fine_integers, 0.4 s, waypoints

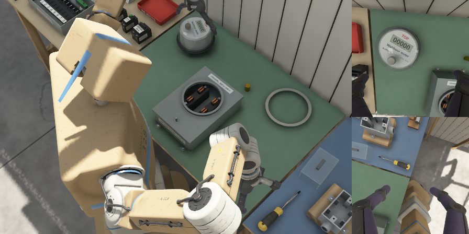R 367 -278 272, 12 -12 -98, -71 -71 0, 84, tips 0 -51 146, 0 50 147. L 397 483 189, 2 2 -100, 60 -80 0, 126, tips 0 92 134, 0 -91 135. Base. Camera 128 -659 1439, 6 51 -86, 97 -23 -6
36685,-27829,27225,28312,-11728,2468,8421,0,-5080,14602,0,5001,14651,39746,48347,18869,-29702,-9919,-460,12610,0,9230,13412,0,-9130,13476,0,0,0

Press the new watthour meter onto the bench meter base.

36703,-27781,27246,28313,-11731,2458,8405,0,-5088,14598,0,5099,14644,40678,53930,15137,-29987,-9314,-69,12610,0,9208,13466,0,-9180,13442,26,-2,-3
